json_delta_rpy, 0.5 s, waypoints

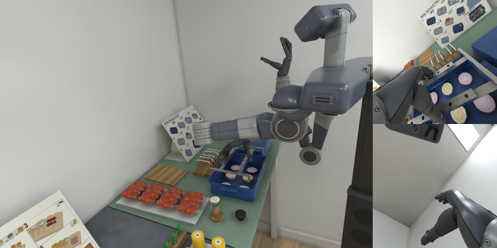R 334 -155 630, 66 13 74, -70 -27 67, 96, tips 15 -12 123, 21 106 124, 4 106 125, -13 107 122, -28 104 102. L 404 65 139, 7 3 -100, -94 -34 -8, 96, tips 7 17 120, 21 -101 124, 2 -102 125, -16 -102 121, -34 -118 92. Base. Camera -214 872 694, 73 -60 -33, -66 -74 -13

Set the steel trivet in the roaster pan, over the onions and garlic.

{"right": {"position": {"x": 0.7, "y": -0.2, "z": -0.2}, "rotation": {"roll": 0.0, "pitch": 0.1, "yaw": 0.0}, "thumb": {"thumb_x": 0.0, "thumb_y": 0.1, "thumb_z": 0.0}, "index": {"index_x": 0.0, "index_y": -0.1, "index_z": 0.0}, "ring": {"ring_x": 0.0, "ring_y": -0.1, "ring_z": 0.0}}, "left": {"position": {"x": 1.2, "y": -2.8, "z": -46.5}, "rotation": {"roll": -0.1, "pitch": 0.1, "yaw": 1.5}, "grip": 0.91, "thumb": {"thumb_x": -2.6, "thumb_y": -41.7, "thumb_z": 5.0}, "index": {"index_x": 0.3, "index_y": 16.2, "index_z": 2.8}, "middle": {"middle_x": 0.6, "middle_y": 15.9, "middle_z": 0.6}, "ring": {"ring_x": 2.0, "ring_y": 17.6, "ring_z": 2.0}}}
